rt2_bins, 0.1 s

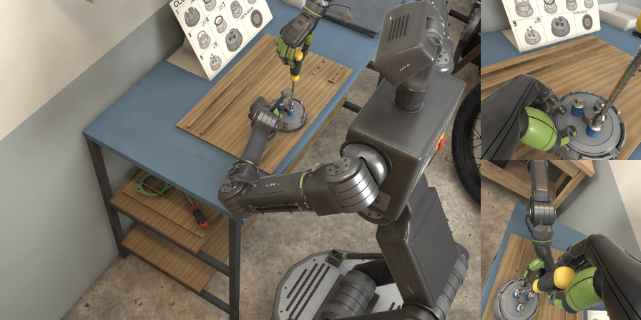R 404 -211 276, 1 -1 -100, 30 95 0, 26, tips 14 25 125, 22 66 126, 4 66 126, -12 66 122, -28 68 109. L 442 -182 57, -21 -61 -76, -94 33 -1, 11, tips 19 -28 124, 17 -63 125, 7 -44 73, -10 -41 65, -21 -39 59. Base. Camera -168 980 1434, 34 -53 -78, -84 -55 1

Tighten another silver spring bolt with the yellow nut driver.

0 128 128 128 128 128 96 227 128 130 127 128 128 128 128 128 128 128 126 128 128 126 128 128 128 128 128 128 128 221 128 128 128 128 128 128 128 128 128 128 128 128 128 128 128 128 128 128
